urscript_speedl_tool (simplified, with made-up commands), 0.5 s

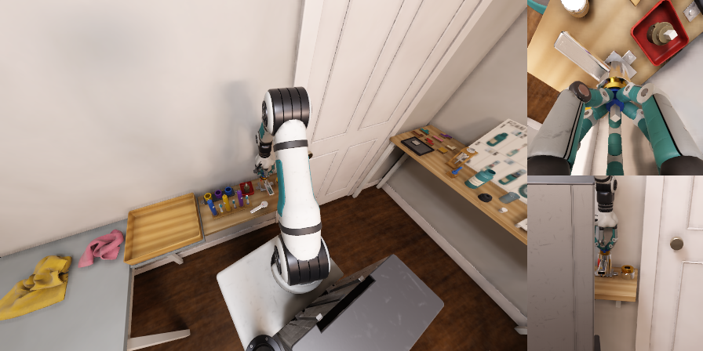R 6 773 645, 0 100 0, -17 0 99, 17, tips 0 -17 145, 16 -5 146, 10 13 146, -10 13 145, -16 -5 145. Camera 900, 0 78 63, 100 0 0

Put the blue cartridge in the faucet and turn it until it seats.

speedl(in_tool([0.002, -0.001, -0.002, 0.00, 0.00, 0.00]), a=5)
rq_move(228)
set_thumb([0.000, -0.037, 0.022])
set_index([0.053, -0.019, 0.036])
set_middle([0.032, 0.045, 0.036])
set_ring([-0.030, 0.045, 0.035])
set_little([-0.050, -0.013, 0.032])
